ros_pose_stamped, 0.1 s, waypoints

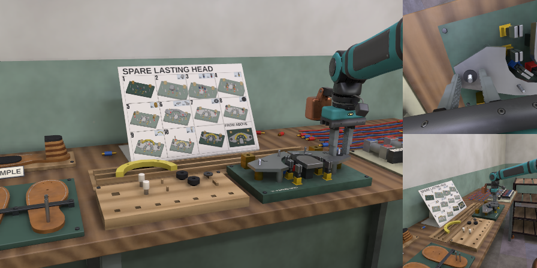R 221 -666 48, 0 -1 -100, 82 58 0, 32. Base. Camera 348 403 379, 23 -93 -28, -97 -24 2
pose: {position: {x: 0.2207, y: -0.6655, z: 0.0480}, orientation: {x: 0.461, y: 0.887, z: -0.002, w: 0.002}}
gripper: {position: 0.0318}
base: {forward: 0.0000, left: 0.0000, turn_left: 0.000}

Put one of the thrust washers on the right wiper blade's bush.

pose: {position: {x: 0.2207, y: -0.6655, z: 0.0520}, orientation: {x: 0.457, y: 0.889, z: 0.000, w: 0.001}}
gripper: {position: 0.0328}
base: {forward: -0.0001, left: -0.0006, turn_left: 0.001}
